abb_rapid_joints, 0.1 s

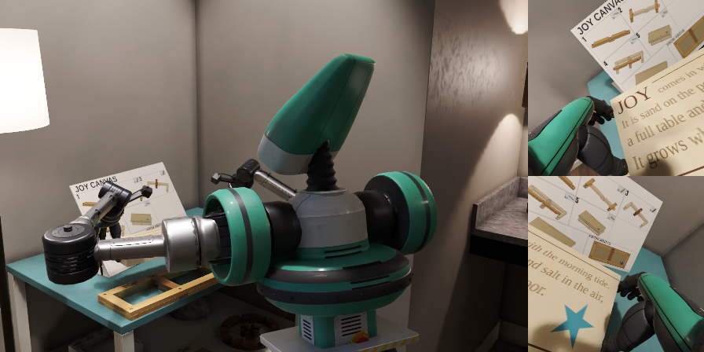R joints 73 7 -45 76 33 -82 33, 647 27 128, -3 12 -99, 97 23 0, 79, tips 13 0 124, 20 94 125, 4 94 125, -12 95 122, -28 94 107. L joints 77 83 -63 113 63 -66 57, 537 380 128, 5 -11 -99, -93 -36 0, 74, tips 10 -4 124, 17 -93 125, 4 -94 125, -13 -94 122, -27 -95 107. Torso joints 195. Base. Camera -883 570 676, 88 -40 -23, -41 -91 1
T_ROB_R: MoveAbsJ [72.6,7.3,-44.9,76.1,33.4,-82.3,33.2], vmax, fine, tool0;
T_ROB_R: g_MoveTo 78.8;
T_ROB_R: Set_thumb [12.7,0.2,124.5];
T_ROB_R: Set_index [19.7,94.3,125.0];
T_ROB_R: Set_middle [4.2,93.7,125.4];
T_ROB_R: Set_ring [-12.4,94.8,121.6];
T_ROB_R: Set_little [-27.9,94.2,107.4];
T_ROB_L: MoveAbsJ [76.9,83.3,-63.0,112.6,62.8,-66.2,56.6], vmax, fine, tool0;
T_ROB_L: g_MoveTo 74.4;
T_ROB_L: Set_thumb [9.7,-4.3,124.3];
T_ROB_L: Set_index [17.5,-93.2,125.1];
T_ROB_L: Set_middle [3.9,-94.1,125.5];
T_ROB_L: Set_ring [-12.9,-94.3,122.0];
T_ROB_L: Set_little [-27.1,-94.6,107.1];
Set_torso [195.1];
Set_base [0.0,0.0,0.0];

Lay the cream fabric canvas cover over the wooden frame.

T_ROB_R: MoveAbsJ [72.6,6.9,-45.2,76.1,33.2,-82.1,34.0], vmax, fine, tool0;
T_ROB_R: g_MoveTo 60.9;
T_ROB_R: Set_thumb [15.3,7.7,125.5];
T_ROB_R: Set_index [21.1,89.7,125.9];
T_ROB_R: Set_middle [4.2,91.6,125.4];
T_ROB_R: Set_ring [-12.7,94.5,122.1];
T_ROB_R: Set_little [-28.1,95.6,107.2];
T_ROB_L: MoveAbsJ [77.0,82.8,-63.0,112.5,63.0,-66.2,56.3], vmax, fine, tool0;
T_ROB_L: g_MoveTo 78.1;
T_ROB_L: Set_thumb [15.1,-0.5,124.3];
T_ROB_L: Set_index [21.1,-93.1,125.6];
T_ROB_L: Set_middle [3.9,-94.3,125.5];
T_ROB_L: Set_ring [-12.9,-94.4,122.0];
T_ROB_L: Set_little [-27.3,-96.0,106.9];
Set_base [-6.3,-14.4,4.2];
